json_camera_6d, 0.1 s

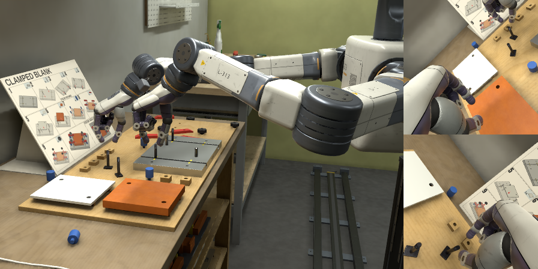R -261 10 1309, -7 96 27, -98 -1 -20, 10, tips 15 29 124, 16 65 125, 6 43 74, -10 40 66, -21 39 59. L -111 10 1066, -3 96 29, 93 13 -34, 9, tips 15 -30 125, 15 -64 125, 6 -43 74, -10 -40 66, -21 -39 60. Base. Camera 494, 3 -96 -29
{"right": {"position": [-0.261, 0.010, 1.309], "rotation": [0.189, 0.283, -0.940, -0.979, -0.015, -0.201], "gripper": 0.010, "thumb": [0.015, 0.029, 0.124], "index": [0.016, 0.065, 0.125], "middle": [0.006, 0.043, 0.074], "ring": [-0.010, 0.040, 0.066], "little": [-0.021, 0.039, 0.059]}, "left": {"position": [-0.111, 0.010, 1.066], "rotation": [0.363, -0.255, 0.896, 0.931, 0.132, -0.340], "gripper": 0.009, "thumb": [0.015, -0.030, 0.125], "index": [0.015, -0.064, 0.125], "middle": [0.006, -0.043, 0.074], "ring": [-0.010, -0.040, 0.066], "little": [-0.021, -0.039, 0.060]}, "base": [0.000, 0.000, 0.000]}

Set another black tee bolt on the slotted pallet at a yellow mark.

{"right": {"position": [-0.261, 0.013, 1.310], "rotation": [0.188, 0.284, -0.940, -0.979, -0.018, -0.201], "gripper": 0.010, "thumb": [0.015, 0.029, 0.124], "index": [0.015, 0.065, 0.125], "middle": [0.006, 0.043, 0.073], "ring": [-0.010, 0.040, 0.066], "little": [-0.021, 0.040, 0.059]}, "left": {"position": [-0.111, 0.010, 1.066], "rotation": [0.363, -0.255, 0.896, 0.931, 0.132, -0.340], "gripper": 0.009, "thumb": [0.015, -0.030, 0.125], "index": [0.015, -0.064, 0.125], "middle": [0.006, -0.043, 0.074], "ring": [-0.010, -0.040, 0.065], "little": [-0.021, -0.039, 0.059]}, "base": [0.000, 0.000, 0.000]}
